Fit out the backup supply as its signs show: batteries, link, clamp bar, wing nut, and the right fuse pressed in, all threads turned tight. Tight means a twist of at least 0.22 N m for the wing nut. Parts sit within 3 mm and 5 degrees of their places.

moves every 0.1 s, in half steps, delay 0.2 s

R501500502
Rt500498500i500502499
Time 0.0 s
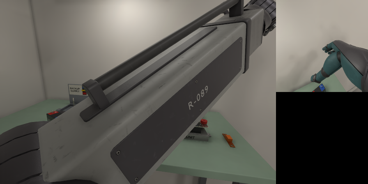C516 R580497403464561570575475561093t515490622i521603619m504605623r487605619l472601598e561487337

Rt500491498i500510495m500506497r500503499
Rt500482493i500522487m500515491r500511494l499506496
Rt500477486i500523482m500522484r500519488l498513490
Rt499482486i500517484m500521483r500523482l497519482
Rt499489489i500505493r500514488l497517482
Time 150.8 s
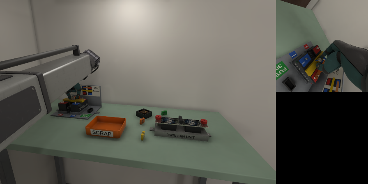C516 R419559429498597526400500490006t515530622i515565623m506536587r491531579l482533570e446514398

R501498502494534501500
R501498502489534502500
R501498502488534503500
R503500501489534504500
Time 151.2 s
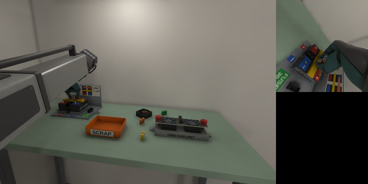C516 R419559429503597523401500514006t515530622i515565623m506536587r491531579l482533570e444514393

R501500502489534504500i500499500
R502500503489536504500
R504500502490536506500
R505500501490534506500
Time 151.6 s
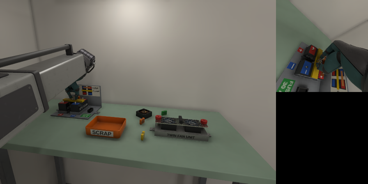C516 R419559429505599513408500539006t515530622i515566623m506536587r491531579l482533570e442513391

R504500502491534508500
R504500502491534508500
R504500500492536507500t501501500
R504500500498540504500
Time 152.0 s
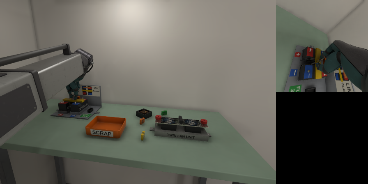C516 R419559430503600504421500561007t515529622i515565623m506536587r491531579l482533570e441513389

R503500501500544500500
R503500501500544500500
R503500501500546500500i500498500
R502500499500546500500t502502500
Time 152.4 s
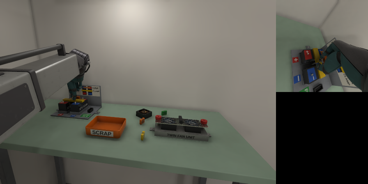C516 R419559429500600500443500582007t514529622i516566623m506536587r491531579l482533570e438513384

R503500498499546498500t502502499
R504500500499546498500
R503500501500548500500i499498500
R502500499500546500500
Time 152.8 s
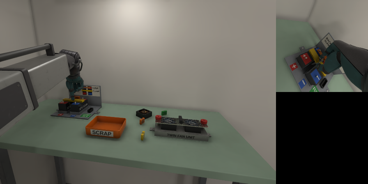C516 R419559429500600500474500596006t514530622i516566623m506536587r491531579l482533570e431513379

R502500499500546500500
R503500501500546500500
R504500500499546498500
R503500498499546498500t502502500
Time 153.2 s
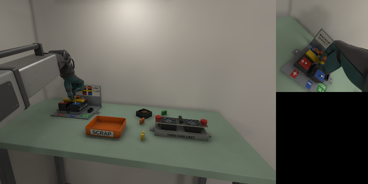C516 R419559429499600500509500600006t515530622i515566623m506536587r491531579l482533570e423513377

R504500500500546500500
R504500500500546500500i499498500
R503500498499548498500t503503500
R503500498499548498500
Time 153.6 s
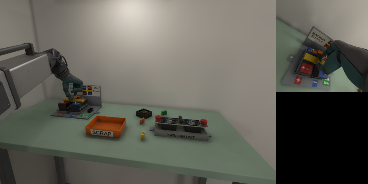C516 R419559430500600501542500591007t514529622i516565623m506536587r491531579l482533570e415513378

R503500498498546501500
R503500498498534501500t505504499
R503500498499524498500
R503500498499518498500t507504499
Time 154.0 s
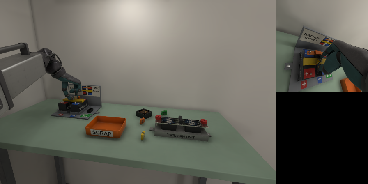C516 R419559430500600501570500572007t513529622i516565623m506536587r491531579l482533570e407513382

R503500498498516501500t507505499i498498500
R505500497498516501500t508505499
R504500495498518501500
R502500496497518499500t509506499
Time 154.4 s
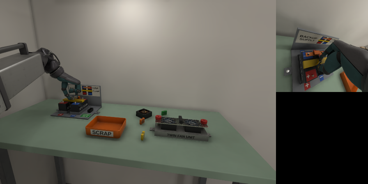C516 R419559430500600501579499561007t512528622i516565623m506536587r491531579l482533570e405513385

R502500496497516499500i497499499
R502500496500516500500t509506498
R505500497500518500500t510506498
R502498499500498500500t510506498
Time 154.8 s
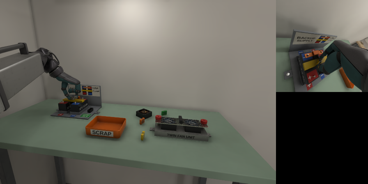C516 R419559430500600501586500552007t513529622i516565623m506536587r491531579l482533570e402513388

Rt511507498
hold
hold
Rt510507499
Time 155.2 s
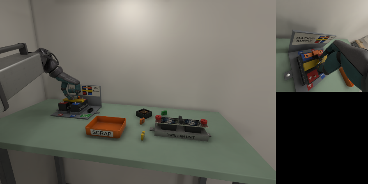C516 R419559430500600501586499551007t514529622i515565622m506536587r491531579l482533570e402513387

R503498501500500500500
R503498501500484500500t511508498
R503498501500466500500
R503498501500456500500i498497499
R501498502500452500500i499496499
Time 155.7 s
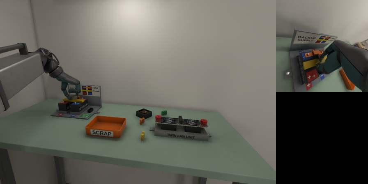C516 R419558429501600501581499558006t516530622i515565622m506536587r491531579l482533570e403513386

R499500503500454500500t506507498i499495499
R501498502501460502500t504506498
R501486502501474502500t502505499i499502501
R501474502t500505499i499503501
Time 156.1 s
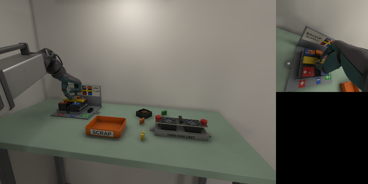C516 R419559429501600501557499582002t521532622i516562622m506536587r491531579l482533570e409513380

R508466502t499504499i499504501
R521462500501502502500t498500499i499504500
R545468497504504502500t496491501i500506501
R569478495508506502500t495486501i500509500
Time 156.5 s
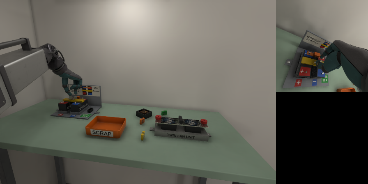C516 R419553430500600501550499586000t521536621i515565623m506536587r491531579l482533570e412510379

R586488492514510501500t496486501i500509500
R598494489521512500500
R604496488528512500500
R604498488531514498500
